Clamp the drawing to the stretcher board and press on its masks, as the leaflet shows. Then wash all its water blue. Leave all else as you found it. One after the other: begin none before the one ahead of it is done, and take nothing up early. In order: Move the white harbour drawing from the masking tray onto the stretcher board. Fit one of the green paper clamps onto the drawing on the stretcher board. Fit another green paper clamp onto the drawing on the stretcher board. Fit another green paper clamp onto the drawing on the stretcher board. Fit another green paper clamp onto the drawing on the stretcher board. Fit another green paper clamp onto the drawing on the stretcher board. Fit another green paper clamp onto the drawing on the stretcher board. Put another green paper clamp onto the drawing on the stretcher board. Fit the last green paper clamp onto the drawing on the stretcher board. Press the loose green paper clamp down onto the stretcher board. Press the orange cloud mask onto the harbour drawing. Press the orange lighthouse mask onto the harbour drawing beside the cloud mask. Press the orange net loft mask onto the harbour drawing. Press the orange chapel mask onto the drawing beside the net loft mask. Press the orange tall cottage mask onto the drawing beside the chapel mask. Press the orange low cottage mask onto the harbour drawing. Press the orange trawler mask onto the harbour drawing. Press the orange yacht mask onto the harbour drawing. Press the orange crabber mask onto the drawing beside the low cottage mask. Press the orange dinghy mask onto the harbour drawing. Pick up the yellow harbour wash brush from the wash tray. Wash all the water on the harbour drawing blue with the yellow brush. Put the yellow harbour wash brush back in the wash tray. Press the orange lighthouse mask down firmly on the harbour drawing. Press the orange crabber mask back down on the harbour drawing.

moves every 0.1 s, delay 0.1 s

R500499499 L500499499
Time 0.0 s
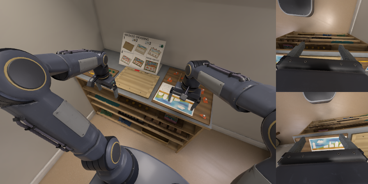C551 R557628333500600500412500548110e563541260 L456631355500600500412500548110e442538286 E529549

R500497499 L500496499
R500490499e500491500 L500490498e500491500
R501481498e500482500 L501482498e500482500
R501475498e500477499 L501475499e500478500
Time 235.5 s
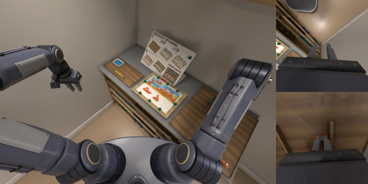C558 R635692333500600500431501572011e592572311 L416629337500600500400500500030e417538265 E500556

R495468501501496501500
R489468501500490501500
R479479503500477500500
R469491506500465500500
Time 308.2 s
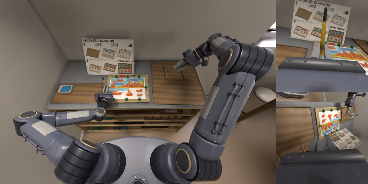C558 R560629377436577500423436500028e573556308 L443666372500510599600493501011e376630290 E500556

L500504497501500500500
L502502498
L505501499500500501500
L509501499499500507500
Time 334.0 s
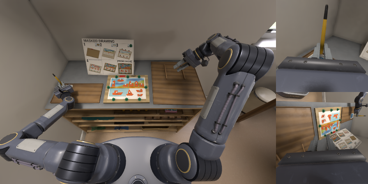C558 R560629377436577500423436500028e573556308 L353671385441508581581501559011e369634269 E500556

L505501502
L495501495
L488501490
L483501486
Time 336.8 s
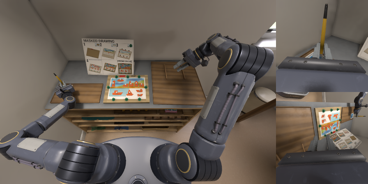C558 R560629377436577500423436500028e573556308 L352672384443508581582499558011e369634267 E500556

L483501487
L488501491
L496501496
L506501503
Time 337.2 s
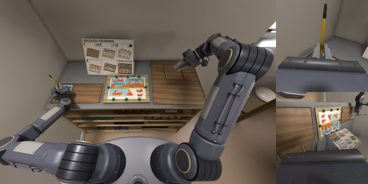C558 R560629377436577500423436500028e573556308 L347672381443508581582499558011e368633264 E500556

L513501508
L518501512
L518501511
L512500507
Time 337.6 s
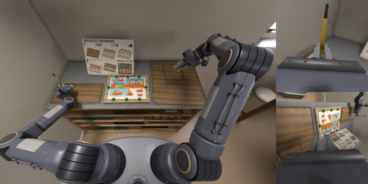C558 R560629377436577500423436500028e573556308 L352672384442508581581501558011e369634267 E500556

L506500502
L496500495
L490500491
L490500492
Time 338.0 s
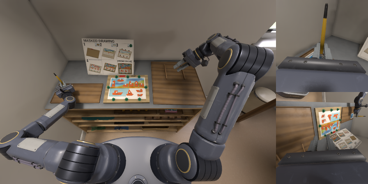C558 R560629377436577500423436500028e573556308 L352672384442509581582499558011e369634267 E500556

hold
L499500498
hold
L500498498
L500487499
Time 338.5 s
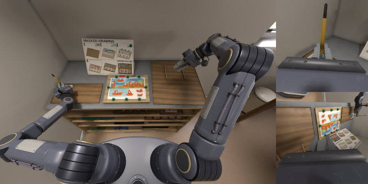C558 R560629377436577500423436500028e573556308 L351672383442509581582499558011e369633266 E500556

L502475499
L515472499500502500500
L530478499500504500500
L544487500501506499500
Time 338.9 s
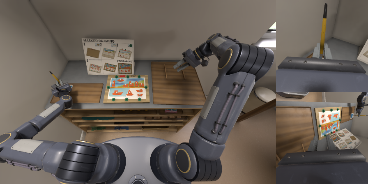C558 R560629377436577500423436500028e574556308 L355663383444509582583500556011e367626265 E500556

L553494500501507499500
L558498500501508499500e503504512
L558499500501508500500
L559499500500508499500
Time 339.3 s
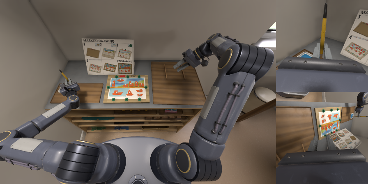C558 R560629377436577500423436500028e573556308 L374661383451509587587498549011e368627268 E500556

L557499499500508499500
L558499499501508499500
L557500500501508499500
L557499500500508499500
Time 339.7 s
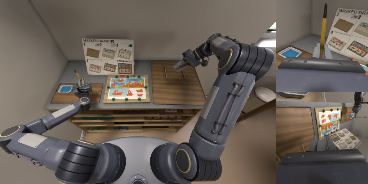C558 R560629377436577500423436500028e573556308 L402661383463509593593497537011e371633277 E500556

L557499500500508500500
L556499500500508500500
L558499500501508499500
L557499499501508499500
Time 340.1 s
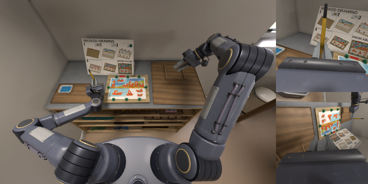C558 R560629377436577500423436500028e573556308 L426661383474509596596496526011e377638288 E500556

L558499499500508499500
L558499499500508499500
L557500500501508499500e527511532
L558499500501508499500
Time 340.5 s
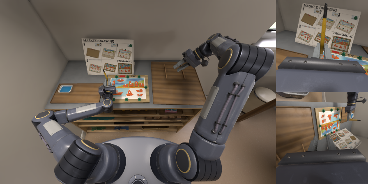C558 R560629377436577500423436500028e573556308 L447661383484509598599495516011e384643297 E500556

L556499500500508499500
L553501499500508499500
L547505499500507499500
L530513499
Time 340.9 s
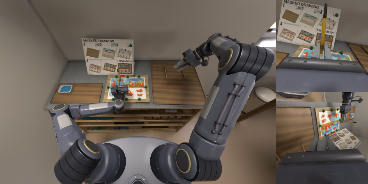C558 R560629377436577500423436500028e573556307 L471661383496509600600493505011e397647310 E500556

L512520499500502500500
L502515498
hold
hold
